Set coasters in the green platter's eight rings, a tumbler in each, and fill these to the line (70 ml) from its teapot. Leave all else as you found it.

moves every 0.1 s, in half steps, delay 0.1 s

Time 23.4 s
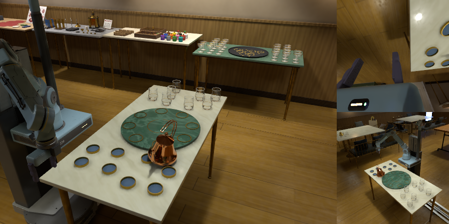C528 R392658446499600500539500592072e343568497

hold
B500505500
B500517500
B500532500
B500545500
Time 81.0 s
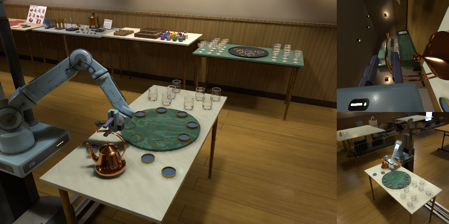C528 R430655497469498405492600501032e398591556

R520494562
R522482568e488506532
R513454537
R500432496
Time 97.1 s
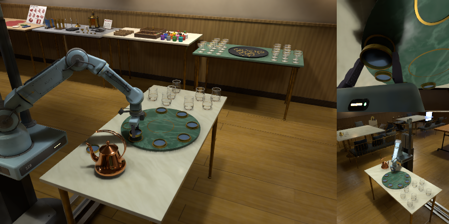C528 R457692564500600500515500599067e395589553

hold
R500518500
R498536500
R498538500
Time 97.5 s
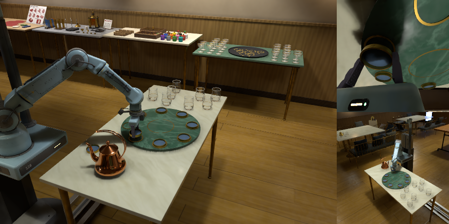C528 R456693564500600500515500599067e395589553

R498524500500500500510
R500512500
R500504502
hold
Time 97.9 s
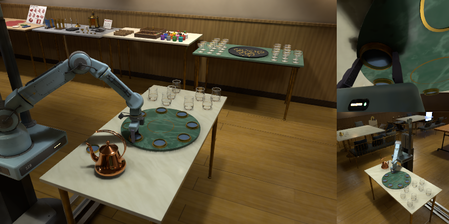C528 R456699564500600500515500599072e397593554

R500498502
R496478499502502500500
R485458494502504500500
R451464478500514500500
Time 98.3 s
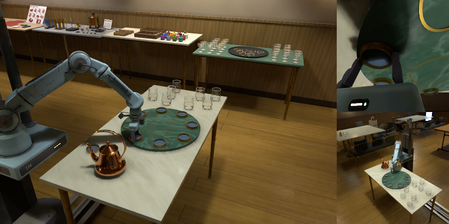C528 R456697564500600500515500599072e396591553

R419484464500526500500
R404498455500530500500
R401506452500530500500
R399510452500532500500
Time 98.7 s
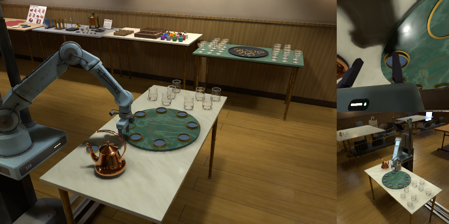C528 R441693557500600500531500595072e388579551

R397510452500532500500
R404510455500530502500
R410508457500528502500
R427506465498522500500
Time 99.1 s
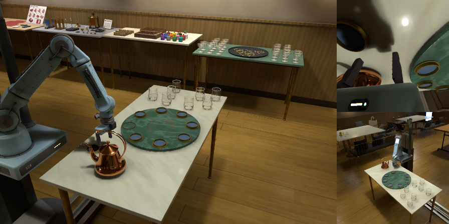C528 R419695547500600501552499585072e382571547

R451504476498514500500
R474504489500508502500
hold
hold
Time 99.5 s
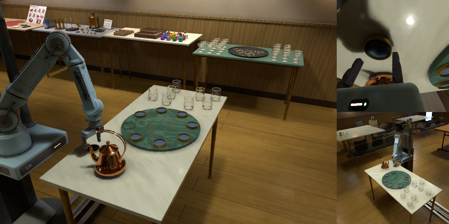C528 R407696541500600500562500578072e380568543

hold
R498516502
R497532504
R498536502
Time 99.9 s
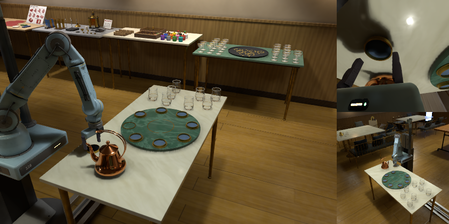C528 R407697542500600501562500578072e381568543

R500528500
R500516500
hold
hold
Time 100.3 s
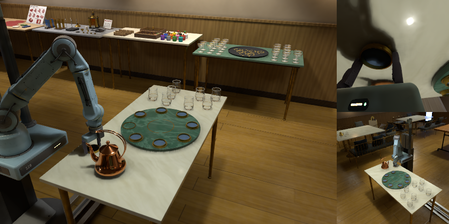C528 R407703542500600501562500578072e386573542

R500500498500500500490
hold
R500500500
hold
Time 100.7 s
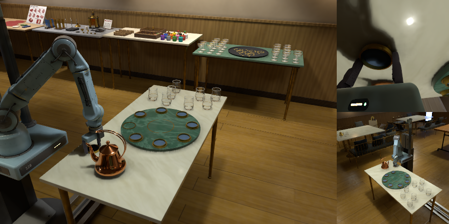C528 R407703542500600501562500578068e386573542

hold
hold
R500496500500500500490
R505476505500498500500
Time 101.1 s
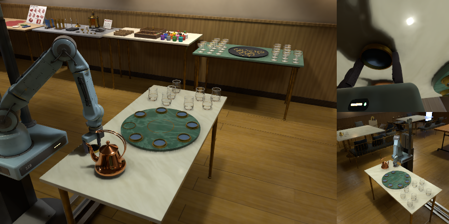C528 R407703542500600501562500578068e386573542

R510456517500496500500
R528458547500486500500
R547472575500478500500
R559482589500474500500e482518569
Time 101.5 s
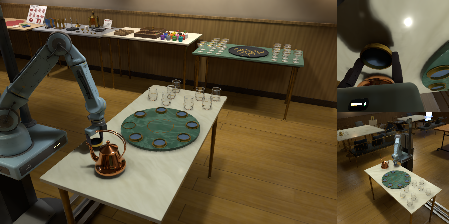C528 R411695549500600501556500583068e380569547

R562482593500472500500e487522562
R560482593500470498500
R560484591500472498500
R560486593500472500500
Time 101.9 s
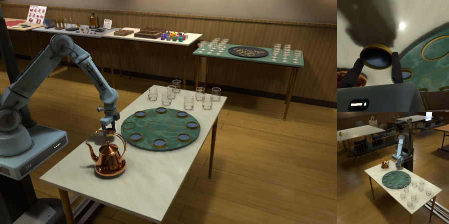C528 R425692569500600500538500593068e377573560

R560488591500474500500
R559496589502476500500
R555504584502480500500
R543510567500486500500
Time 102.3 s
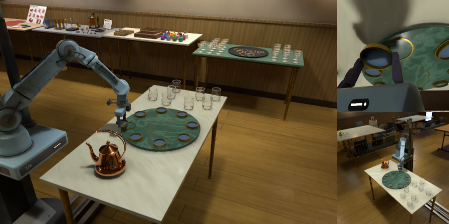C528 R438690588499600500520500598068e380582568

R527510543
R515506520502498498500
hold
R500500500500500500500
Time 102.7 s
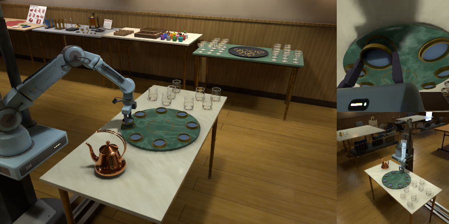C528 R443692596500600500515500599068e383590572

R500500500
hold
R500502500
R502518500
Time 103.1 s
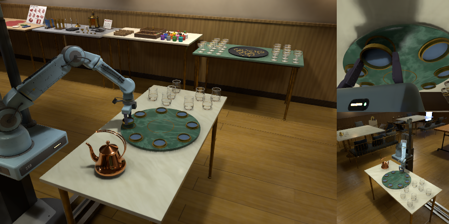C528 R443692596500600500515500599068e384590572

R504534501
R502536502
R500526500500500500510
R500512500
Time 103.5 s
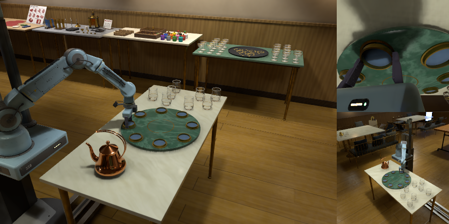C528 R443698597500600500515500599068e385594573

R500504502
hold
R500498502
R502476502502498500500
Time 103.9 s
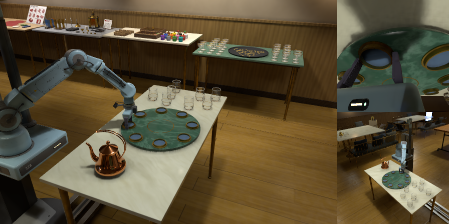C528 R444699597500600500515500599072e386595573

R504452501502494498500
R512438503505482491500
R521440506506472487500
R527446505508468485500
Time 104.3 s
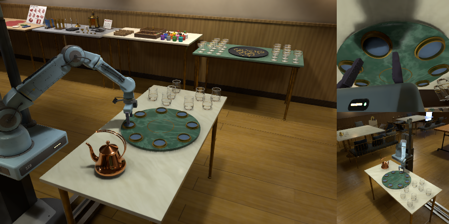C528 R445689598504600503505497600072e384590571

R527450509508468485500
R527454509508466485500
R527456507510466485500
R527456507510468485500
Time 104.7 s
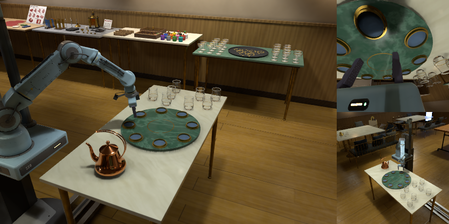C528 R451678599513599511480492598072e383583565

R525454507508468485500
R525456509508466485500
R525456507508468487500
R525456505508468487500
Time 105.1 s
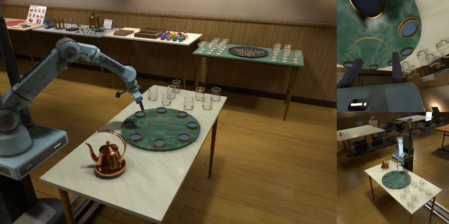C528 R457669601520596522455489589072e385579557

R525456507510468485500
R525454507510466485500
R525454507510466485500
R523456509508468485500
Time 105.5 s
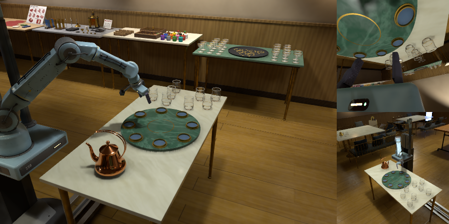C528 R462659602523591533433490574072e387577549

R523456507508468485500
R523456507508468485500
R525456505510468487500
R523458507508468487500
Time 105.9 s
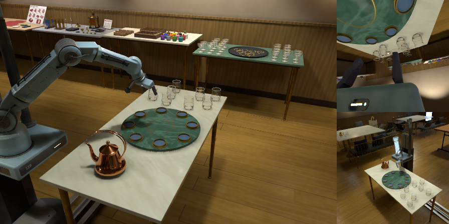C528 R467649604523586545417494555072e390577541

R521460507508470487500
R515470506507478489500
R512478503505484493500
R506488501
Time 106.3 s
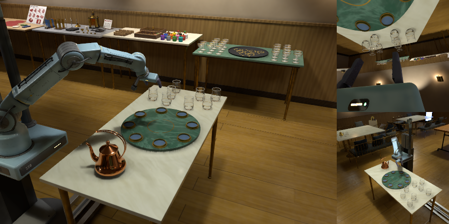C528 R471642605521582554407499537072e394580535

hold
hold
hold
B500503500
B500509500
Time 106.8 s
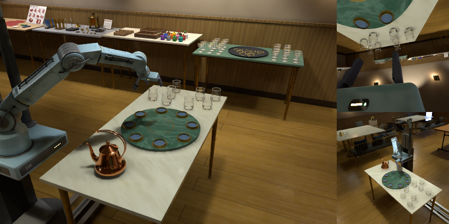C528 R472641605520581555406499535072e395580535

B500516500
B500523500
B500529500
B500535500
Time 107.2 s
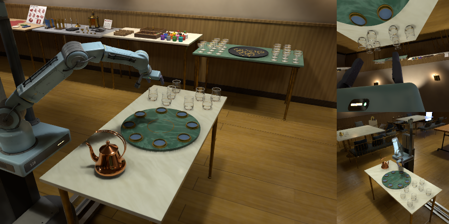C528 R475641612520581555406499535072e397580540

B500541500
B500546500
B500551500
B500555499
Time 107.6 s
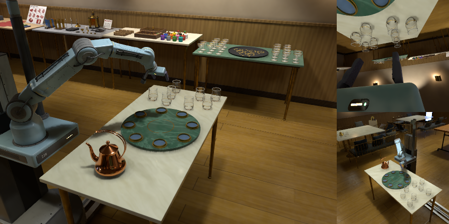C528 R482641629520581555406499535072e404580556

B500559499
B500563500
B500566500
B500568500
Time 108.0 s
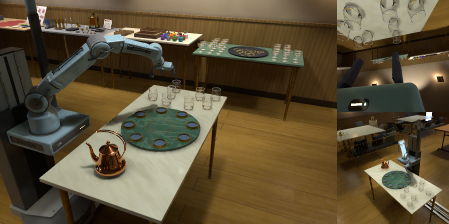C528 R493641653520581555406499535072e414580579

B500570500
B500570500
B500572499
B500571499
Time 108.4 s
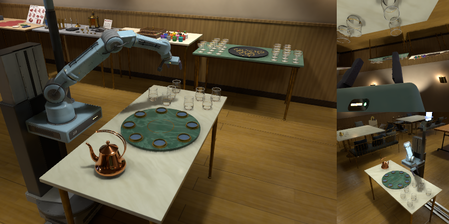C528 R505641681520581555406499535072e426580607

B500570500
B500568500
B500566500
B499564500
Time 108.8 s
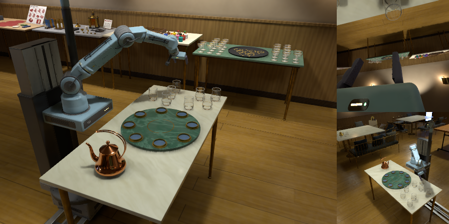C528 R517641708520581555406499535072e438580635

B499561500
B500557500
B501553499
B500548500
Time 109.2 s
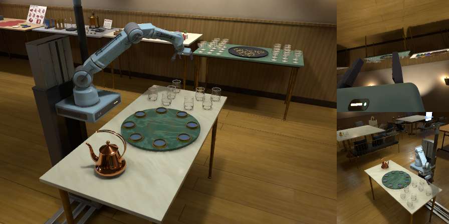C528 R527641733520581555406499535072e448580659

B499542500
B500536500
B500531500
B500525500
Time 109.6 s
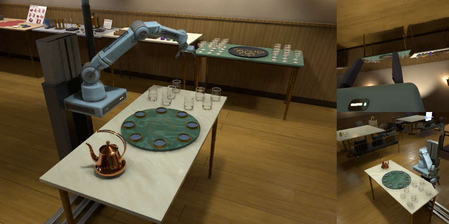C528 R534641749520581555406499535072e456580677

B500519500
B500512500
hold
hold
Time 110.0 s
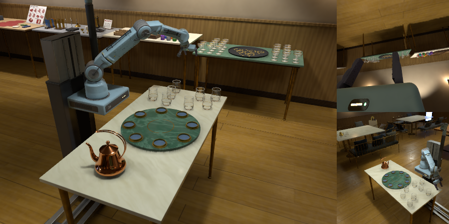C528 R537641755520581555406499535072e459580685

hold
hold
hold
hold
R488516487492504503500
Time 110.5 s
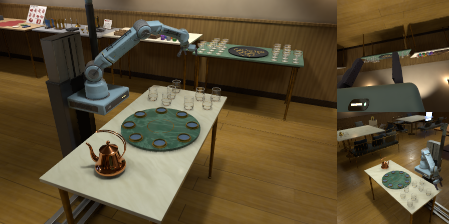C528 R537641755520581555406499535072e459580685

R475534473485508508500
R461552460479512513500
R454566453474514515500
R451572448470514516500
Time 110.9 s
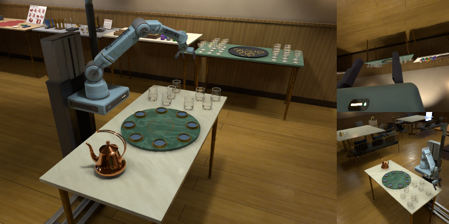C528 R532647750518587546409498541072e457577686

R449572446470516516500
R449574444470516516500
R447572446470516518500
R447570448470516518500
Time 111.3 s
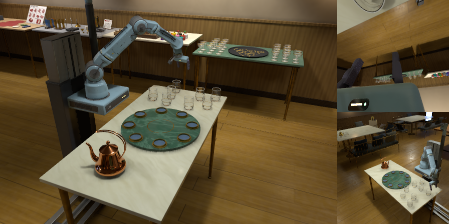C528 R521663738512596524414498552072e453575690

R452564452472514516500
R463550462477510511500
R475534473485508508500
R486518486493504505500
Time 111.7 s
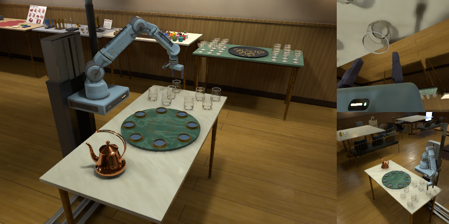C528 R511676728502600504421500561072e452576696

hold
hold
hold
R504516498
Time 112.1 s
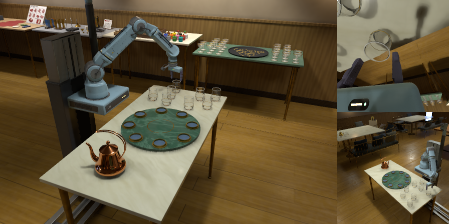C528 R509679726500600500422500562072e452577697

R503530496
R503542496
R502546498
R502540498
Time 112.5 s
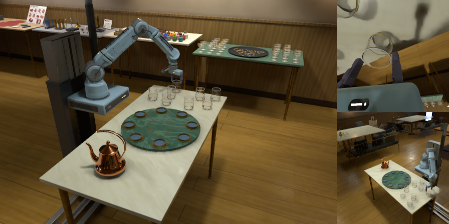C528 R510685725500600500422500562072e454579698

R502528498
R502514498
hold
hold
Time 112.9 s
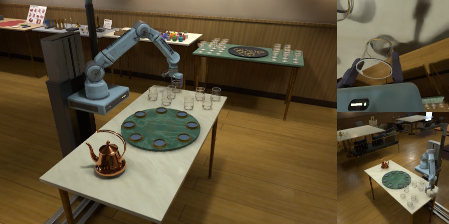C528 R510691725500600500422500562072e457583699

R500498500500500500485
hold
R500500500
hold
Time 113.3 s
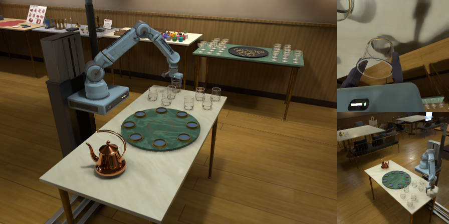C528 R510690725500600500422500562062e457583698

hold
hold
R500500500500500500490
hold
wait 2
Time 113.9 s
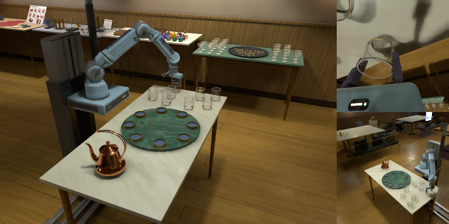C528 R510690725500600500422500562062e457583698

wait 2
R500496500
R500476500
R500450498
R495424489
R487410475
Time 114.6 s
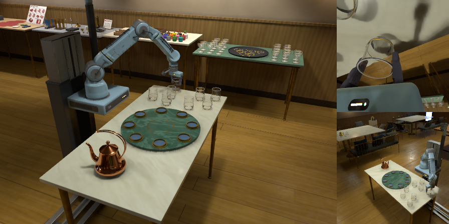C528 R510685725500600500422500562062e455580697

R477410457
R466424440
R460444424
R455458415
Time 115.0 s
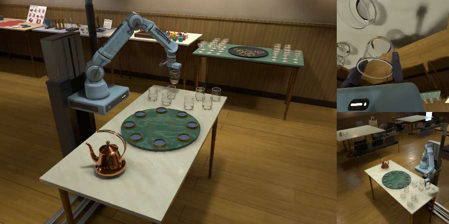C528 R505667716500600501422500562062e445567689

R453472409
R452482407498500500500
R450488405e453466461
R450490405e455470463
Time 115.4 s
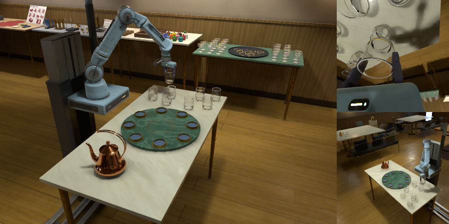C528 R495661697500600500422500562062e435557678

R450494405
R450500407
R450504407
R450504405
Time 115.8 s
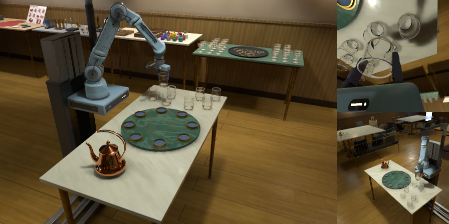C528 R484660677500600500422500562062e426551670

R450508405
R448510406
R448512408
R450512407
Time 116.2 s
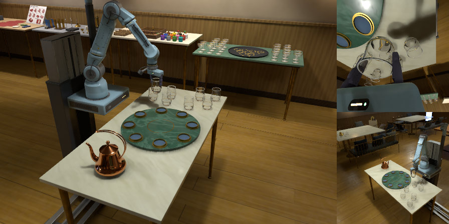C528 R473661656500600500422500562062e420549661

R451514409
R449516410
R448516408
R448518408
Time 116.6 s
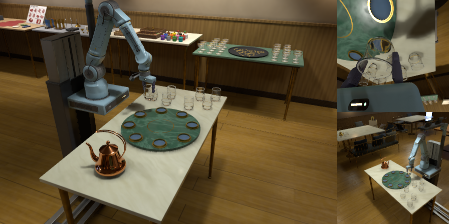C528 R462665637500600501422499562062e416548653

R449520410
R449522410
R449520410498500500500
R447520410
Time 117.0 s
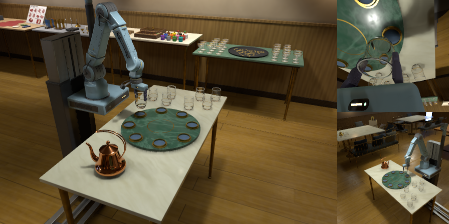C528 R450669617500600501422499562062e414549642

R449520414
R454520419
R464514436
R475510457e497510474
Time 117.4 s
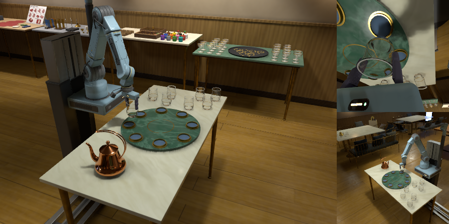C528 R439674598500600500422500562062e412553630

R487504479
hold
hold
hold
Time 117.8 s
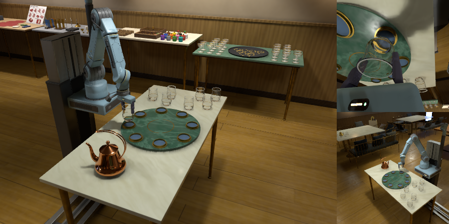C528 R436675592500600500422500562062e412554626

R497516504
R493532507
R495540507
R497536504
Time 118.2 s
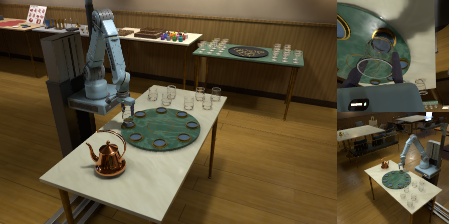C528 R435680593500600500422500562062e413555625

R498526502
R498518500500500500510
R498510500
R498504502
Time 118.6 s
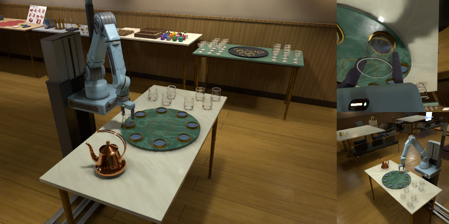C528 R435685594500600500422500562070e416559620

hold
R500496502
R500476500
R500452500
